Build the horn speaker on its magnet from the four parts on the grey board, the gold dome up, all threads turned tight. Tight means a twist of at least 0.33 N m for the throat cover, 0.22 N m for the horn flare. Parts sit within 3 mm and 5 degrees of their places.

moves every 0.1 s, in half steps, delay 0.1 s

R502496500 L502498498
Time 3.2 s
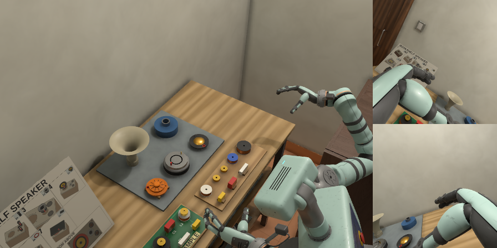C544 R588750537411537473463479591081t513490603i518589604m503590605e671800504 L519719397492520598600505507081t513510603i518411604m503411605e571737291

R504492499e506492497 L504492497
R506484497500500502500e517474485 L508482499500500502500e513480502
R507474497e527454481 L510470498e523462502
R507462497e529442482 L509460496e527446503
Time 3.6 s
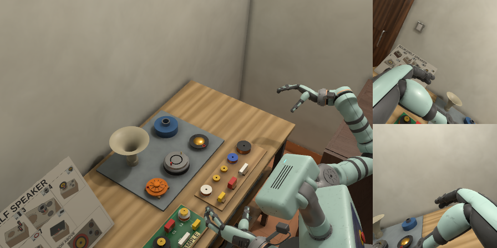C544 R588748537411536473464479591081t513490603i518589604m503590605e673797503 L519717397492519598600506507081t513510603i518411604m503411605e572735291

R506454499e530432488 L507452497e529436505
R504448499500500502500e529426493 L506448497500500502500e528432507
R502450500e526430495 L502450498e528432507
R502456498e522440498 L500456498e526432507
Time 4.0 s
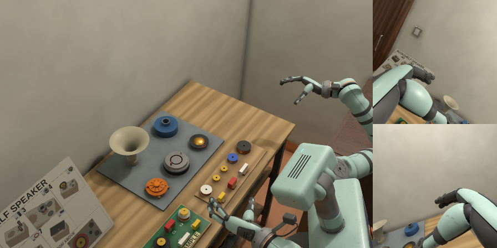C544 R589737537410535473464478591081t513490603i518589604m503590605e680782500 L521706396492519598600507506081t513510603i518411604m503411605e579722292

R502456498e520440500 L502456498e524434508
R502458500e519442503 L502458498e526434507
R502458500e519444503 L502458498e524434510
R502458500e517442503 L502458498e522434510
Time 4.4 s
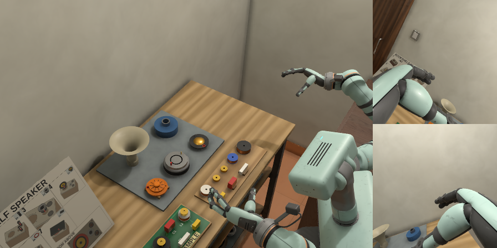C544 R589728537411535473464478591081t513490603i518589604m503590605e684769500 L521697396492519598600507506081t513510603i518411604m503411605e584708293

R502460498e517444503 L500460498e525432512
R500458498e517444503 L500460498e525432516
R500460500e515444505 L502460498e521436512
R502456498e515442505 L500456498e514440510
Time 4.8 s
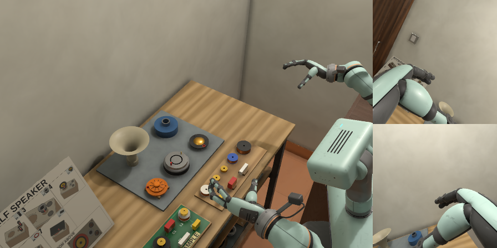C544 R589719537410535473464478591081t513490603i518589604m503590605e688756500 L521688396492519598600507506081t513510603i518411604m503411605e589693296

R502458498e515444505 L500460498e512440510
R500458498e513442506 L500460498e527430523
R500460498e513442506 L500460498500500498500e512442510
R502460500500500498500e513444506 L502460500e496454499
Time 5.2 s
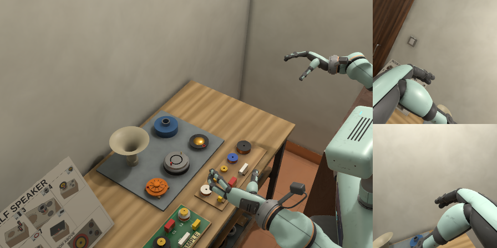C544 R589710537411535473464478591081t513490603i518589604m503590605e691744501 L520679396492519598600507506081t513510603i518411604m503411605e594679299

R500458498e511444506 L497458496e505448505
R498458498e511442506 L497458496e503450504
R498460498e511444506 L498462498e488462492
R500466498e511448504 L498468498e474474482
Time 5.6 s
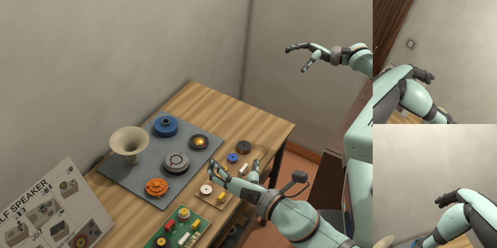C544 R588702537411536472463479591081t513490603i518589604m503590605e694731503 L520671397493520598600506506081t513510603i518411604m503411605e594668300

R498476498e511458502 L497478496e474484482
R498486498502500498500 L497488496500500498500e484492491
L496496499e494500499
L498498500e500502502
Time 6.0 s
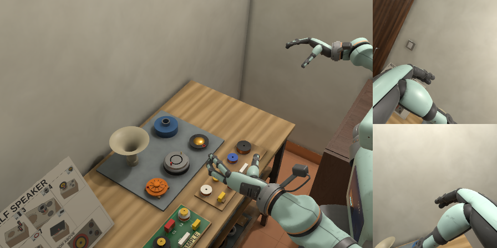C544 R588698537411537472463479591081t513490603i518589604m503590605e696722504 L519667396493520598600505506081t513510603i518411604m503411605e589663296

R500496500 Le502500502
hold
hold
B503500496
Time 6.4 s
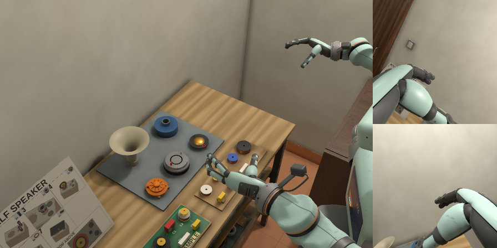C544 R588698537411537472463479591081t513490603i518589604m503590605e696722504 L519667397493520598600505506081t513510603i518411604m503411605e589664297

B511501485
B521503470
R488498500 B532504456
B541504444
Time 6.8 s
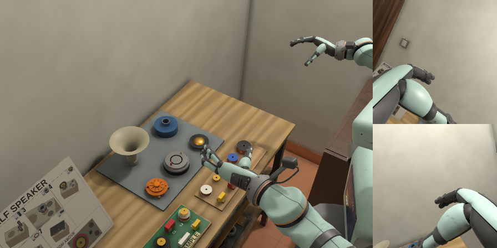C544 R592698540409536478469479593081t513490603i518589604m503590605e696722501 L514667404499520598600506500081t513510603i518411604m503411605e579664299

B547504436
B549504432
B549504432
B546504436
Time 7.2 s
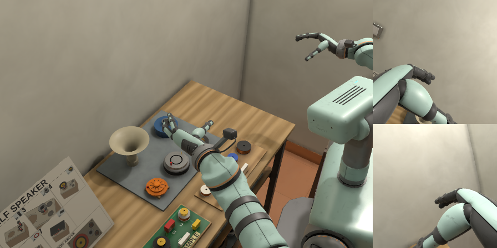C544 R597698548407537497488479597081t513490603i518589604m503590605e694722490 L494668431519520596598505480081t513510603i518411604m503411605e541664314

B540503444
B532503455
B522502469
B511501485
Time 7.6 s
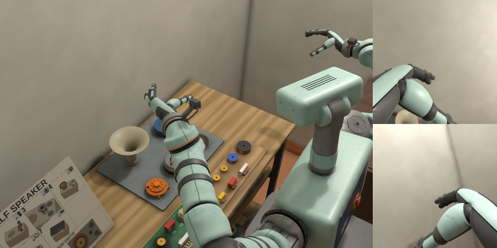C544 R605698555408537511504479598081t513490603i518589604m503590605e691722480 L484668455534520592593505465081t513510603i518411604m503411605e510664333

hold
hold
hold
hold
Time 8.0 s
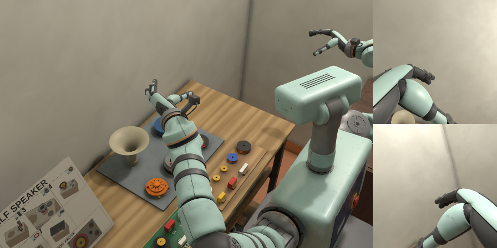C544 R607698554408537513505479598081t513490603i518589604m503590605e690722478 L485667456535520592593506463081t513510603i518411604m503411605e505664336

hold
hold
hold
hold
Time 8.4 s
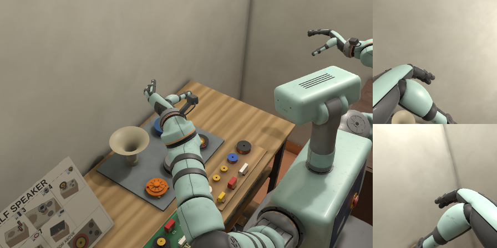C544 R606698555408537513505479598081t513490603i518589604m503590605e690722479 L484667457535520592593505463081t513510603i518411604m503411605e505664336

hold
R500500498
R492508500498496500500
R480522502494490501500e492524524
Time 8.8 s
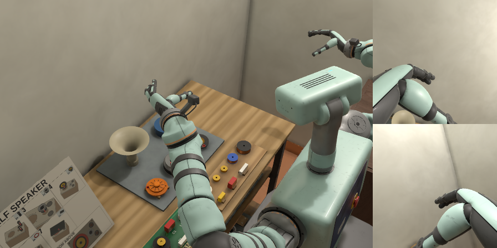C544 R606699555408537512505479598081t513490603i518589604m503590605e690722479 L484667457535520592593505463081t513510603i518411604m503411605e505664336

R468538502490482500500e487540539
R453550501487476498500e481546550
R436558494489468498500e471552560
R417562483489460496500e461558572
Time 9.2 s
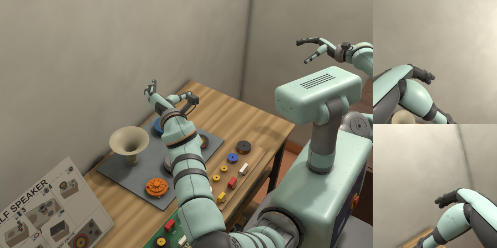C544 R597709554407537495489487599081t513490603i518589604m503590605e687730486 L484667457535520592593505463081t513510603i518411604m503411605e505664336

R401560470493450493500e450554583
R390558454496442491500e439546589
R385550438502436487500e428540593
R386542424510432486500e418528595
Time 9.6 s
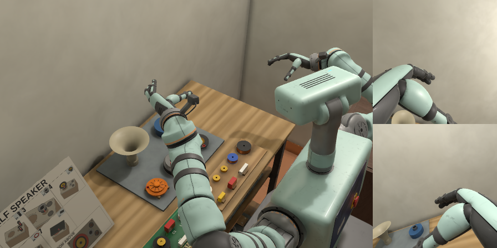C544 R575723546419541458451493587081t513490603i518589604m503590605e676742504 L484667457535520592593505463081t513510603i518411604m503411605e505664336

R396534414516428487500e411512592
R412526411522426488500e408496586
R429520414526428487500e411484578
R446518420528434489500e415472567
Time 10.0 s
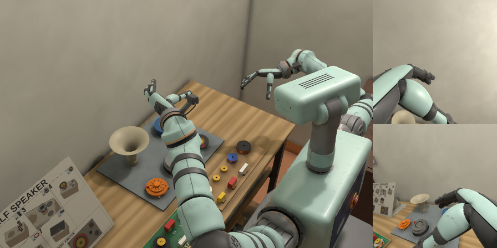C544 R554731526457555429412491547081t513490603i518589604m503590605e657746524 L484667457535520592593505463081t513510603i518411604m503411605e505664336

R462514430528438489500e425464557
R477510443529444491500e434458547
R488508457527452493500e443458535
R496506470523458494500e454460527
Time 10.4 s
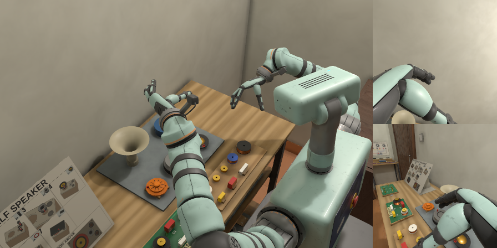C544 R547736513495573432400494501081t513490603i518589604m503590605e641738537 L484667457535520592593505463081t513510603i518411604m503411605e505664336

R500504480519466494500e465462521
R501502486513476495500e476472515
R502498491509484496500
hold
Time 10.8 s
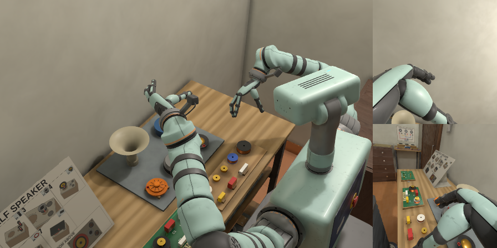C544 R548738509513581443403499477081t513490603i518589604m503590605e633730541 L484667457535520592593505463081t513510603i518411604m503411605e506664336

R502496498
hold
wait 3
R501496496
hold
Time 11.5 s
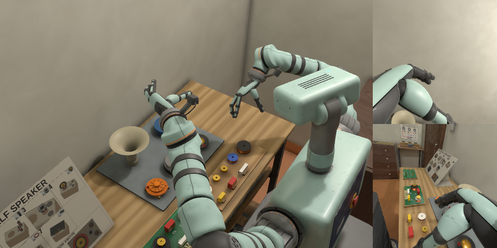C544 R548737509514582444403500475081t513490603i518589604m503590605e632729542 L484667457535520592593505463081t513510603i518411604m503411605e506664336

hold
R502496498
L497496493500498502500
L478494480501492506500
L451494456500484512500e484528470
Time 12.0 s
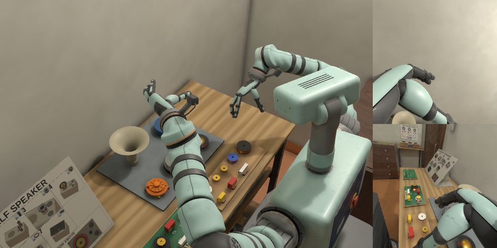C544 R548737509514582444403500476081t513490603i518589604m503590605e632729542 L483667456533520592593507465081t513510603i518411604m503411605e506664336

L424498433497476519500e477546455
L405514416492472520500e468568449
L396540414483472519500
L401574427471478518500
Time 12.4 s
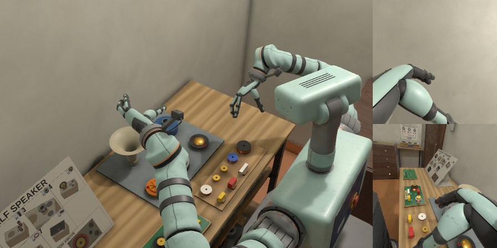C544 R548737509514582444403500476081t513490603i518589604m503590605e632729542 L464670441513527595597518481081t513510603i518411604m503411605e500674327

L422610454456492516500e433616488
L456638492444510515500e421620515
L500652533434532518500e414612551
L545650565431554523500e413598581
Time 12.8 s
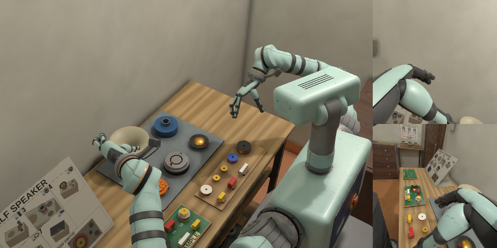C544 R547737508514582444403500476081t513490603i518589604m503590605e631729542 L450697435508560580594523473081t513510603i518411604m503410605e486700324

L580636581431572531500e420578605
L600610579434584539500e431556621
L604586568443586543500e446538626
R504496499 L597564553453582541500
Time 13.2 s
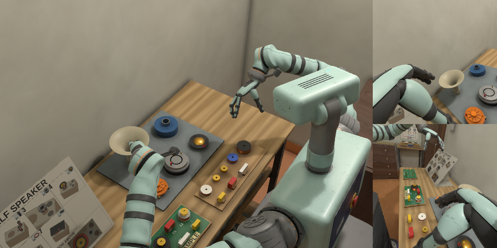C544 R548737509514582444403500475081t513490603i518589604m503590605e632729542 L468727450519593531556516418081t513510603i518411604m503411605e468718345

L580546534464570535500
L556528518475550527500
L532512508487528517500
L511502502495512507500
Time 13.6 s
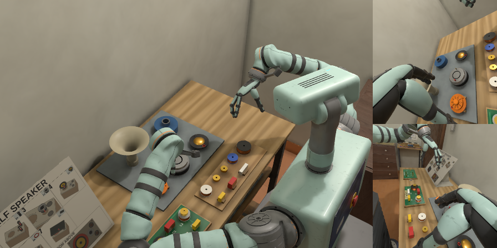C544 R548737509514582444403500475081t513490603i518589604m503590605e632729542 L483737457501600501510501401081t513510603i518411604m503410605e463719366

L502498498500502500500
hold
hold
hold
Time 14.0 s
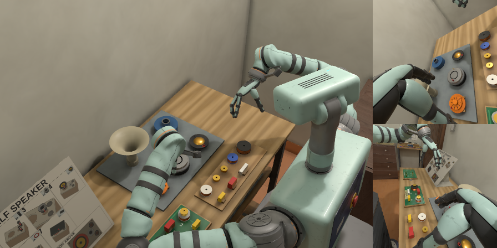C544 R548737509514582444403500476081t513490603i518589604m503590605e632729542 L483737457500600500508500400081t513510603i518411604m503410605e462719368

hold
L501496496
L501494496
hold
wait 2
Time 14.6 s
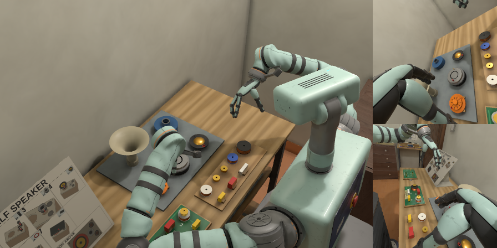C544 R548737509514582444403500476081t513490603i518589604m503590605e632729542 L483737456500600500508500400081t513510603i518411604m503410605e462719368

R485510507507492505500 L493514507500508500500
R467526518514484510500 L483534519500518500500
R447542530519478513500 L472556534500530500500
R432554537525474516500 L465572543500538500500
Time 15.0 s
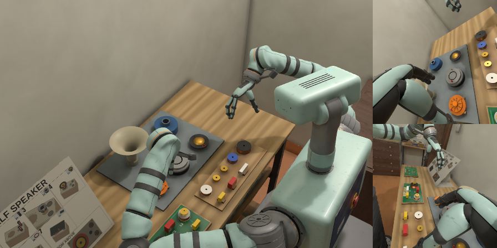C544 R543742512515586451405497467081t513490603i518589604m503590605e627732543 L481742460500600500498500400081t513510603i518411604m503410605e463723369

R424560541528470519500 L462580548500542500500e513578548
R423562543530468521500 L460582548502542502500
R425564545530468521500 L464578545502540502500
R427564542532468520500 L469568540500538502500
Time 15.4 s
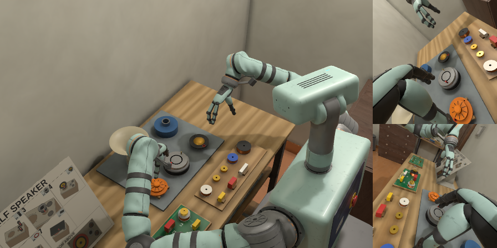C544 R526756523511595473417494445081t513490603i518589604m503590605e609741543 L471761471501600500467500406081t513510603i518411604m503410605e465739379

R428560540530470519500 L477552531500528502500
R434556539528472517500 L485534519502518502500
R452542527521478514500e444524474 L493514507
R468524516514486512500 L500500500500502502500
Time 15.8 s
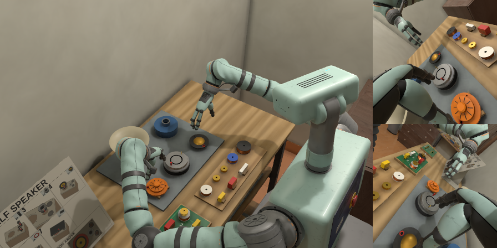C544 R510770533503600493432497427081t513490603i518589604m503590605e592748538 L467772477501600500449500414081t513510603i518411604m503410605e468745389

R485510509509494506500
hold
hold
hold
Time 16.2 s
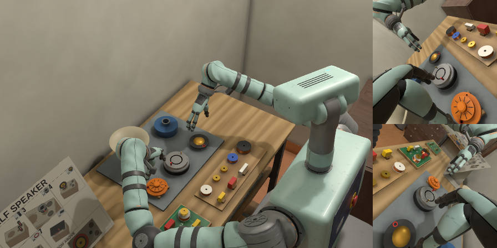C544 R507772535499600499435498424081t513490603i518589604m503590605e587750536 L467772477500600500449500414081t513510603i518411604m503410605e469745390

R502524500 L500520502t500495501i500505501m500506500
R502552502 L500546502t500489501i500511501m500511500
R505574505 L501564504t500488501i500512501m500512500
R505584505500502500500 L499570504t500488500i500511500m500512500
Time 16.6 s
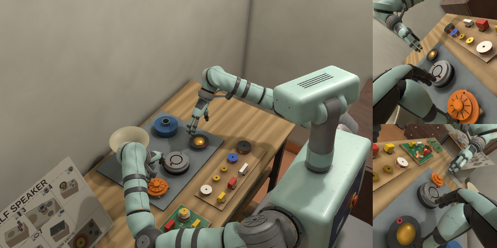C544 R507781535499600499435498424081t513490603i518589604m503590605e588753534 L467779478500600500449500414071t513503605i518419606m503418605e470747390

R502574502 L500562502t500489500i500511500m500512500
R502556500 L502550500500500500500t500489500i500511500m500512500
R504544497 L502540498t500495500i500502500m500502500
R502534498 L502532498t501483498i500509499m500505499
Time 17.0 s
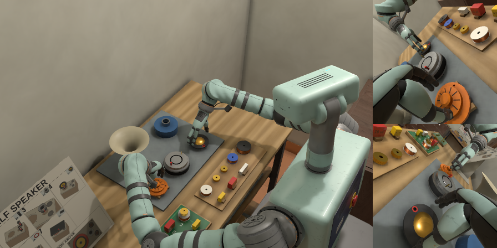C544 R508797536499600498435498424081t513490603i518589604m503590605e588760530 L466793479500600500449500414044t513490605i518433606m504433605e474754391

R502518498 L502516498t500498500i500503500m500503500
R502504498 Lt500492499i500508499m500505499
L502498498t499505500i500499500m500501500
Li500498500
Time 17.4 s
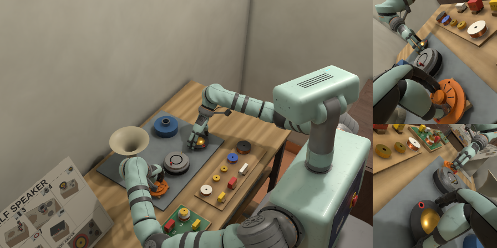C544 R508801536499600499435498424081t513490603i518589604m503590605e588762528 L466796479500600500449500414032t513482604i518439605m504436605e475757391

hold
Li500498500
hold
hold
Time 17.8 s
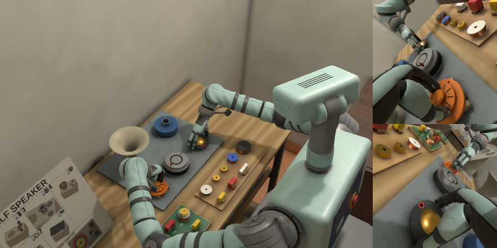C544 R508801536499600499435498424081t513490603i518589604m503590605e588762528 L466796479500600500449500414038t512486604i518436605m504436605e475757391

hold
Rt500505501i500495501m500494500 Lt500495500i500505500m500504500
Rt500511501i500489501m500489500 L502496500
R500496498t500508501i500491501m500488500 Lm500504500
Rt500501500i500501500m500495500 Lt500496500i500505500m500504500
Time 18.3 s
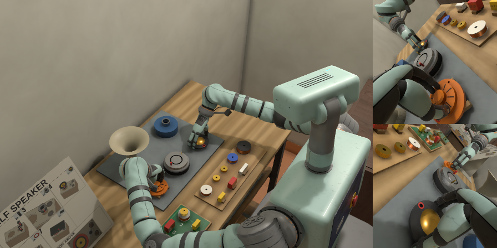C544 R508801536499600499435498424075t513495604i518582605m503583605e588762528 L466796479500600500449500414031t512483604i518439605m504439605e475757391

Rt500509502i500497501m500499500 Lm500504500
Rt500519502i500491501m500498500 Lt500497500i500504500m500504500
Rt500526501i499485501m500494500 Lt500497500i500505500m500504500
Rt500523501m500492500 Lt500497500i500505500m500504500
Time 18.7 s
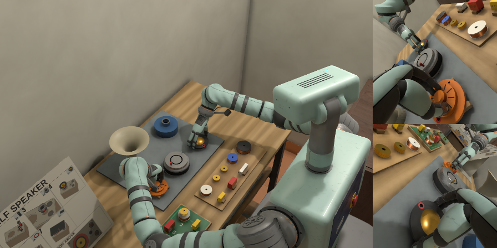C544 R507801536499600499435498424074t513496604i518582605m503583605e588762528 L466796479500600500449500414023t513479604i518444605m504444605e475757391

Rt501523501i499485501m500491500 Lt500496500i500505500m500504500
Rt501522501 Lt500501500i500499500m500504500
Lt500499500i500502500m500499500
L502498498t501491498i500506498m500501499
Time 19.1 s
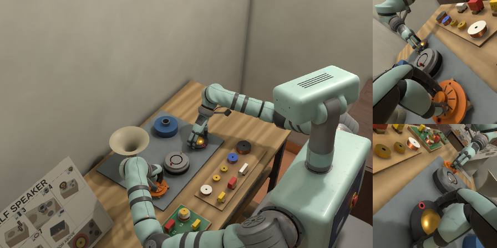C544 R507801536499600499435498424073t513497605i518582605m503583605e588762528 L466796479500600500449500414020t512479605i518446606m504447605e475757391

Lt502483495i499511496m500503498
Lt502482495i499511496m500505498
R502484498 L502482498i499511496m500506498
R502462498 L502456498
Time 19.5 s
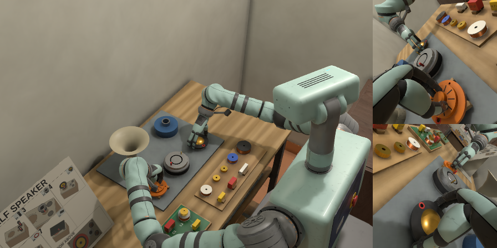C544 R507800536499600499435498424073t513497605i518582605m503583605e588762528 L466796479500600500449500414017t513477604i517448605m503447605e475757391

R496442489500512500500 L502442498
R483430473500530500500e503492506 L502442498
R466434451500552500500e502502498 L502456498
R451448434502574500500e495510493 Lt501482494i500512496
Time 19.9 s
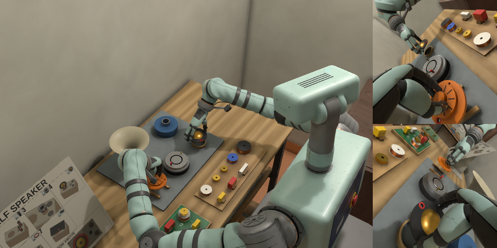C544 R504788532499600499423499436073t513497605i518582605m503583605e589760530 L466785479500600500449500414017t513477604i517448605m503447605e472752391

R443468423500588500500e481516483 L502494498
R440486420498590502500e464522468
R443500423500586502500e449526455 Lt502482494i499512496
R450512430500580502500e438528442 Lt502481494i498513496m501506498
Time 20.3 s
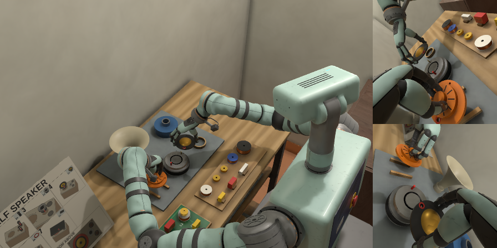C544 R492783516499600500400499496073t513497605i518582605m503583605e585763527 L467784479500600500449500414016t512476604i519448605m503447605e472751391

R461518446500560502500
R480522467500534502500
R493518485500516502500
hold
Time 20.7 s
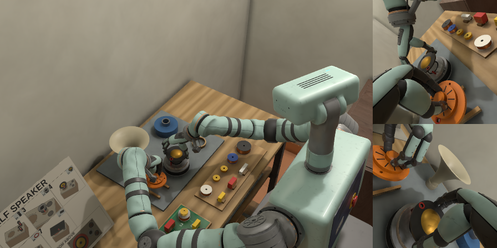C544 R484787506498600501406498534073t513497605i518582605m503583605e575768516 L466784478500600500449500414017t512477604i517448606m504447605e472751391

R502500500
hold
hold
R502498498t500523501m502491501
R502502498502498498500
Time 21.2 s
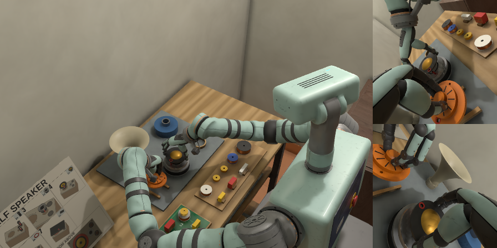C544 R484788506498600501406498535073t513497605i518582605m503583605e575769515 L466784479500600500449500414017t512477604i517448606m504447605e472751391

R502504498503498495500
R502506498502500498500
R502506500
hold
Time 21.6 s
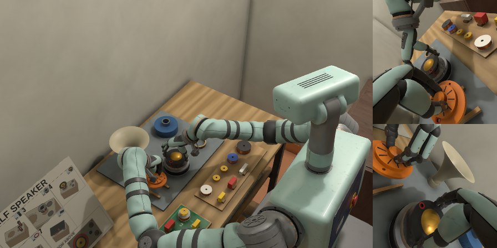C544 R484790506500600502406499534073t512496605i518582605m504582606e574769515 L466784479500600500449500414017t512477604i517448606m504447605e472751391

R502500500
R502500498
hold
R504498497
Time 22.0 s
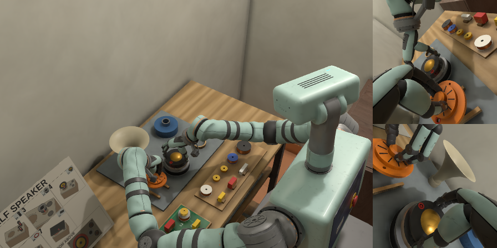C544 R484790506500600502406499534073t512496605i518582605m504582606e575769515 L467784479500600500449500414017t512477604i517448606m504447605e472751391

R504498499
hold
R504500499
R502504500
